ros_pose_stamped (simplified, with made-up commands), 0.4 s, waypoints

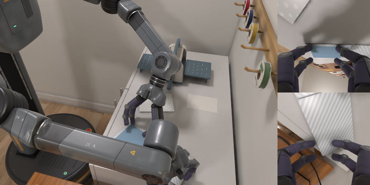R 813 -332 805, 20 15 -97, 64 73 25, 43, tips 22 -31 155, 22 31 156, -22 31 156, -22 -31 156. L 646 -163 833, -24 -53 -82, 91 -41 0, 69, tips 22 45 176, 22 -44 175, -22 -44 176, -22 44 176. Camera 793 -711 1512, -19 72 -66, 97 26 0
right_pose: {position: {x: 0.8127, y: -0.3317, z: 0.8049}, orientation: {x: 0.352, y: 0.927, z: 0.106, w: 0.068}}
right_gripper: {position: 0.0434}
right_thumb: {thumb_x: 0.0221, thumb_y: -0.0311, thumb_z: 0.1553}
right_index: {index_x: 0.0221, index_y: 0.0315, index_z: 0.1559}
right_middle: {middle_x: -0.0221, middle_y: 0.0315, middle_z: 0.1559}
right_ring: {ring_x: -0.0221, ring_y: -0.0314, ring_z: 0.1558}
left_pose: {position: {x: 0.6458, y: -0.1633, z: 0.8327}, orientation: {x: 0.800, y: 0.518, z: -0.255, w: 0.164}}
left_gripper: {position: 0.0694}
left_thumb: {thumb_x: 0.0221, thumb_y: 0.0447, thumb_z: 0.1756}
left_index: {index_x: 0.0221, index_y: -0.0439, index_z: 0.1751}
left_middle: {middle_x: -0.0221, middle_y: -0.0444, middle_z: 0.1760}
left_ring: {ring_x: -0.0221, ring_y: 0.0445, ring_z: 0.1760}

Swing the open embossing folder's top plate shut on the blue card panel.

right_pose: {position: {x: 0.8150, y: -0.3246, z: 0.8157}, orientation: {x: 0.343, y: 0.922, z: 0.157, w: 0.085}}
right_gripper: {position: 0.0447}
right_thumb: {thumb_x: 0.0221, thumb_y: -0.0325, thumb_z: 0.1562}
right_index: {index_x: 0.0221, index_y: 0.0318, index_z: 0.1560}
right_middle: {middle_x: -0.0221, middle_y: 0.0318, middle_z: 0.1560}
right_ring: {ring_x: -0.0221, ring_y: -0.0317, ring_z: 0.1559}
left_pose: {position: {x: 0.6458, y: -0.1635, z: 0.8274}, orientation: {x: 0.801, y: 0.517, z: -0.253, w: 0.165}}
left_gripper: {position: 0.0700}
left_thumb: {thumb_x: 0.0221, thumb_y: 0.0439, thumb_z: 0.1758}
left_index: {index_x: 0.0221, index_y: -0.0451, index_z: 0.1761}
left_middle: {middle_x: -0.0221, middle_y: -0.0448, middle_z: 0.1761}
left_ring: {ring_x: -0.0221, ring_y: 0.0448, ring_z: 0.1761}
